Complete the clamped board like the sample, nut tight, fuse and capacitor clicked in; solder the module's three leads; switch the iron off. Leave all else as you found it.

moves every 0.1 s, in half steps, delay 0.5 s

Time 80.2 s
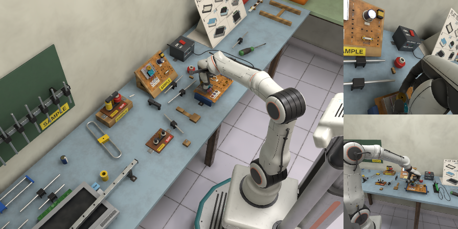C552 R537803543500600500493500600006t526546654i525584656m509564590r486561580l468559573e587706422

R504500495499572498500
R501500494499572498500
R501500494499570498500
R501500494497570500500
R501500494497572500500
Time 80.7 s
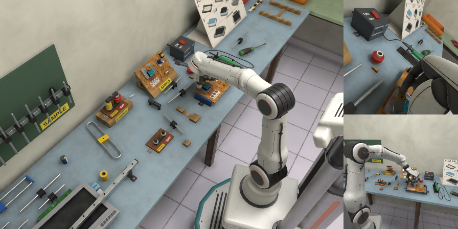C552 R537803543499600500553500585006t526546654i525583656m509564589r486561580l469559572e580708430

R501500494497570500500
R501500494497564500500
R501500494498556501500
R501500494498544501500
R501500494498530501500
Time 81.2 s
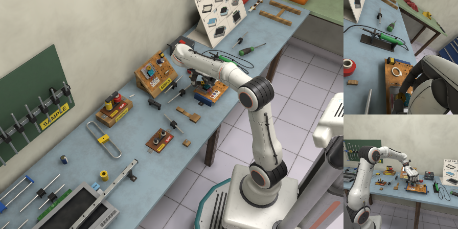C552 R537803542500600501594500533006t527546654i525583657m509564589r486561580l469559572e568715445

R501500494498514501500
R501498494498504501500
hold
Rt499517492
Rt499513494i502487493
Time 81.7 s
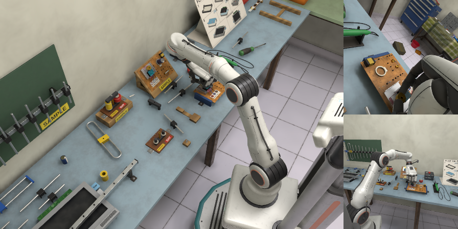C552 R537803542500600501597500477006t527546654i525583656m509564589r486561580l469559572e560726459

R498498494t500505498i501495498
R497498492t501500500i500501500
R493496490500494503500t500499500i500501500
R490496490t500498500i500501500
R487494490500492500500t499498500i500501499
R484494492500490500500t499495500i499505499m500499503r500499502l500499502
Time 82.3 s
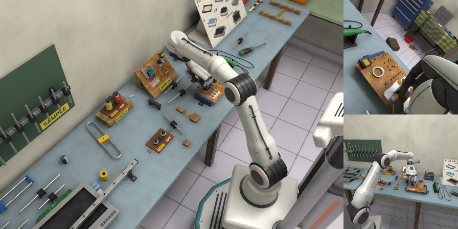C552 R537803542501600500595499470006t526545654i525583656m509564589r486561580l469559572e560727461

R481496492500490500500t498490501i499512498m500499508r500500505l500500504
R481496492500490500500t495487506i497517499m500497510r500498505l501497507
R480496493500488500500t497491503i498515500m500499510r500495506l501499504
R478496494500486503500t498497501i499505502m500500508r500497506l501498506
R475496496500486503500t500500498i500498502r500498505l501499506
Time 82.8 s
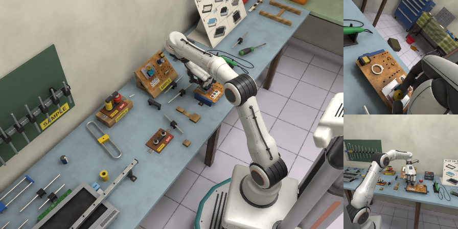C552 R535802540500600500596500473012t527543654i525588657m509564589r486561580l469559572e559727460

R473496500500486500500i500496501m500500503l501498504
R470498507500486500500r500500503l501500502
R475498516500484500500i501497500l500500501
R484498525501482502500r500501502
R493500528501482502500i500498500r500501502
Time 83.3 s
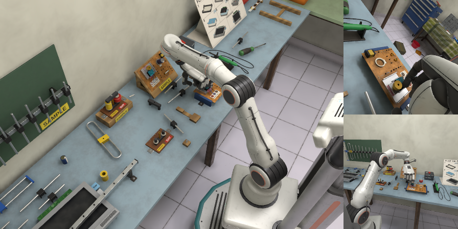C552 R529802539500600500599500484032t523530657i522606658m509562603r486557589l469556581e558726458

R506502525501482502500
R516504521500482503500i500502501l501500500
R524502512500482503500
R530500503501482502500i499503501
R531498494501484502500i499504501
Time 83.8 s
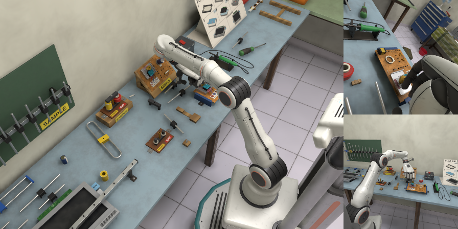C552 R522801542501600500600499497029t523531656i523600658m509561605r486557593l469556584e554728458

R529498486501484502500
R526500478501484502500i499504501
R523500470500486500500i499504501
R514500465498486501500
R505498464500486500500i499500500
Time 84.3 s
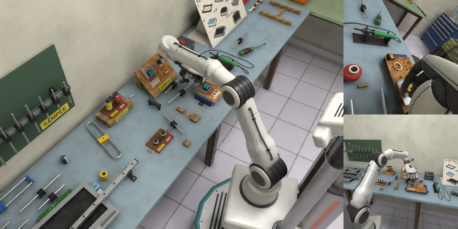C552 R527802546501600500599499514029t523531656i523600658m509561605r486557594l470556585e557725456

R499498466500486500500i499498500
R492498469500484500500i500496499
R485498474500484500500i500495499
R480500480500484500500
R476500488500484500500i500494499
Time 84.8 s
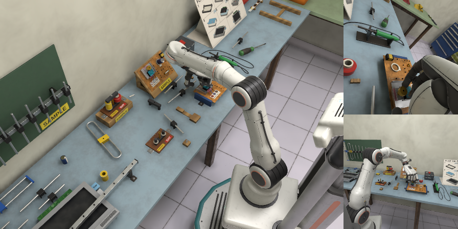C552 R532802540500600499596500529032t523531656i523606659m509561605r486557594l470556585e564718448

R475500496500484500500i500496499
R476500508498482501500i500497499
R482500516498482501500
R491502522500482503500
R501502524500484503500i499501501
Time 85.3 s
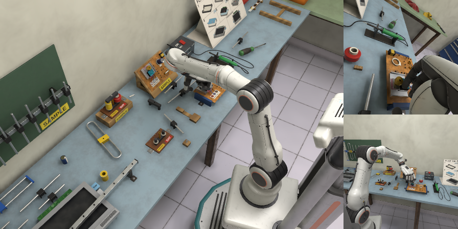C552 R528802533501600500590500543030t523531656i523604658m509561605r486557594l470556585e567714440

R511502522500484503500i499502501
R520502517501484502500i499503501
R528500511501484502500
R531498504500484500500i499504501
R532498496500484500500i499504501
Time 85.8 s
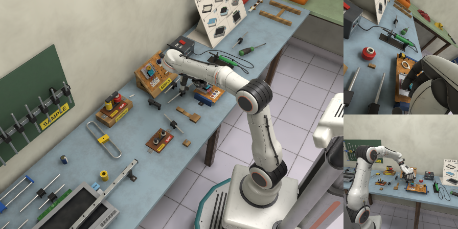C552 R524801537501600500583500556028t523531656i523599657m509561605r486557594l470556585e566714440

R534498489501486502500i498505501
R536500481501486502500
R533502470500488500500i497503501
R519498468500486500500i499499500
R510498470500486500500i499497500
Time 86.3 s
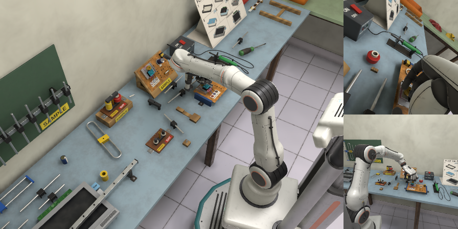C552 R529802541501600499572500569028t523531656i524599657m509561605r486557594l470556585e571712438

R503498470500486500500
R496500468500484500500i500495499
R487502472498484501500i500494499
R480502480498484501500i500494499
R477502490498484501500i500495499
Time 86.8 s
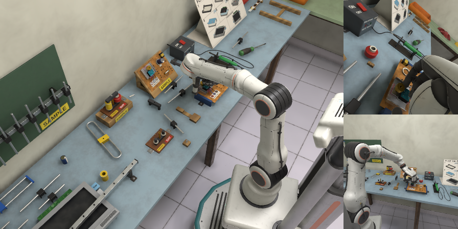C552 R535802536501600500561500579032t523531656i522607659m509561605r486557594l470556585e579708429

R472504499498482501500i500495499
R474504509498482501500
R483504518498482501500i499500501
R494504525498482501500i499502501
R503502528498482501500i499503501
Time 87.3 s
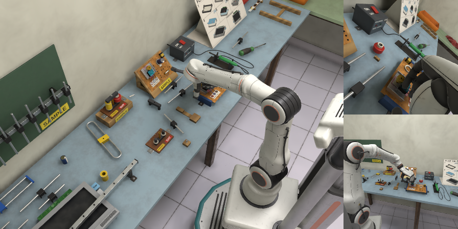C552 R533801529500600500550499587030t523531656i523602658m509561605r486557594l470556585e584706423

R511502524498484501500i498504501
R517498520501486502500i498504501
R516498511501492502500i498504501
Ri499504501
hold
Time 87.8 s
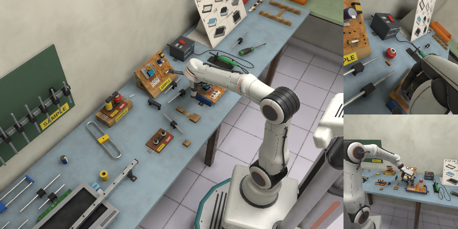C552 R528802533501600500535500594028t523531656i523598657m509561605r486557594l470556585e583706423

R506498501
R507498502500500500500i498504501
R515500504500494500500
R526500505500488500500
R534498502501486502500i499501500
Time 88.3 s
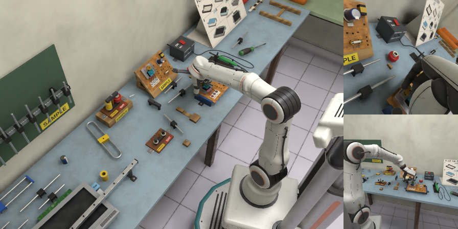C552 R530802537500600500526500597029t523531656i523600658m509561605r486557594l470556585e584706423

R536500495500486503500i499499499
R533498488500486500500
R527498482500486500500i500496499
R519498476501484502500i500496499
R514500472501484502500i500495498
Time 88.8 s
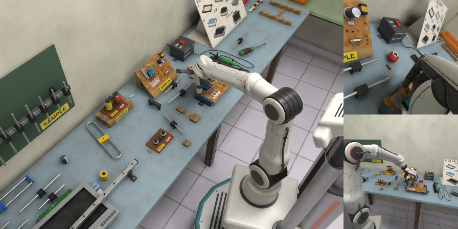C552 R534802538501600500519500598032t523531656i522606659m509561605r486557594l470556585e585706423

R504500472500484500500i500494498
R496500471499484498500i500493498
R486500475500484500500
R478502481498482501500i500496500
R475506494497482500500
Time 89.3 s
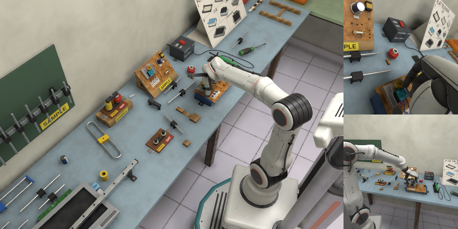C552 R541802534500600500504500600032t523531656i522606659m509561605r486557594l470556585e591705415

R476506501497484500500i499500501
R478506511497484500500i499502502
R484504519497482500500i498504502
R492502526497482500500i498505502
R502502529498484501500i498505501
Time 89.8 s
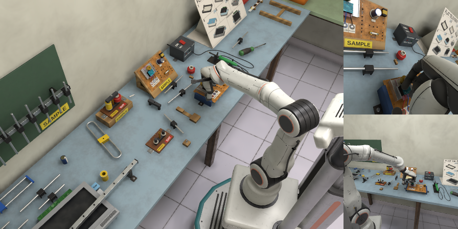C552 R539801528500600501489499599028t523531656i524598656m509561605r486557594l470556585e594705409

R509500528500484503500
R516498525501484502500i499503500
R525496524501486502500
R530500517500486500500
R532500509498486501500
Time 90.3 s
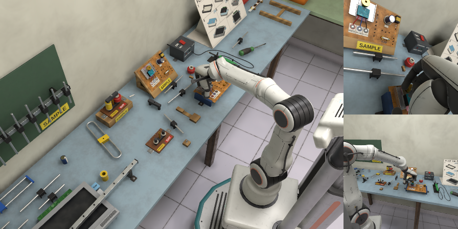C552 R534802533501600500474500596029t523531656i523600658m509561605r486557594l470556585e591705414

R533500500500486503500i500498500
R531498492501484502500i500496499
R526498485500484500500
R520500480500484500500i500494499
R514500475500484500500i500494499
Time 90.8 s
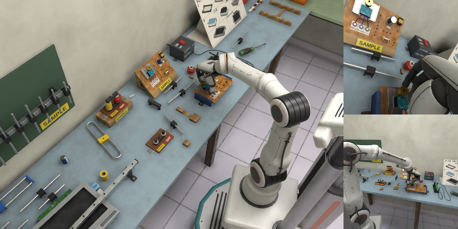C552 R539802539501600500459500591032t523531656i522606659m509561605r486557594l470556585e590705418

R504498472500484500500
R494502469498482501500i501490497
R483502470496482501500i502486496
R472504469496480501500i503482495
R463506478497476500500i502486496
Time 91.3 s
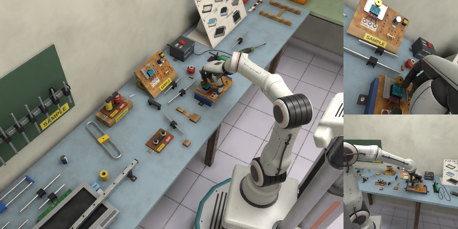C552 R547802536500600501446499584032t523531656i522607659m509561605r486557594l470556585e591705416

R470506500500478497500i500496499
R478502514499480498500i499501500
R483500520498482501500i499506502
R492500526498484501500i499507502
R499500528500484500500
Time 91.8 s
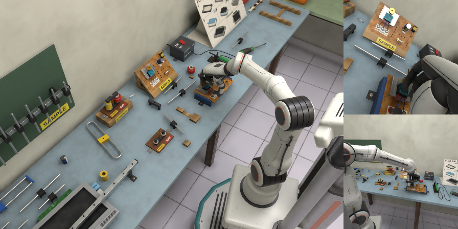C552 R544802531499600501435499576027t523531656i524596656m509561605r486557594l470556585e592705414

R504498529501484502500i499505501
R513498530501486502500i499504501
R522498526500486500500i499502501
R527500520500484500500i499499501
R528500511498484501500
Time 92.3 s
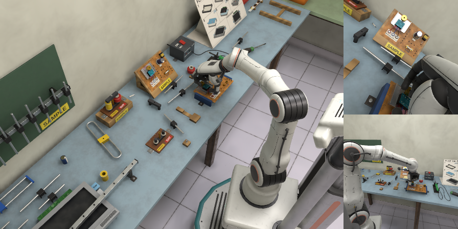C552 R539803536501600500423501563028t523531656i524599657m509561605r486557594l470556585e590706422

R529500506498486501500i500496499
R528498497500486500500i500495499
R526498488501484502500i501495498
R520498480500484500500i501495499
R511500474500484500500
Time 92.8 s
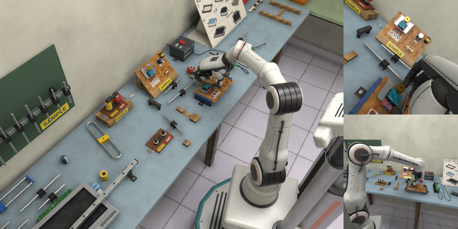C552 R544803543501600500414500550032t523531656i522606659m509561605r486557594l470556585e589707432

R500502470497482500500i500497499
R492506469496480498500
R482508476498482497500
R476508485499482498500i499502501
R472506496499482498500i499504502
